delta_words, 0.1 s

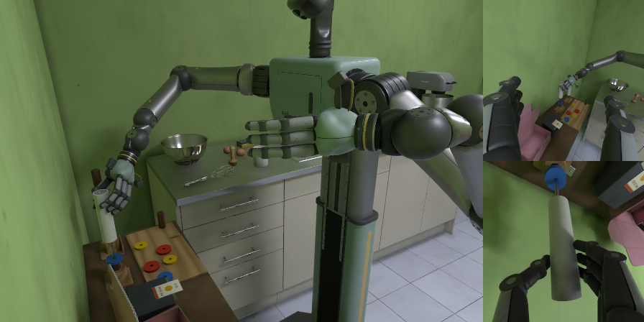R -426 456 877, -32 65 -69, 89 -4 -45, 34, tips 0 -26 145, 23 24 147, 0 26 147, -23 20 146. L 56 159 586, -86 7 51, 51 0 86, 126, tips 0 76 145, 23 -74 147, 0 -74 147, -23 -74 147. Base. Camera 728, -1 35 94, 100 4 0

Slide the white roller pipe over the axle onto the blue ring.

R down 38 tipaway 0 close 15t500511497i500494498m500489497r500498499 L right 0 tipaway 0 B500500500
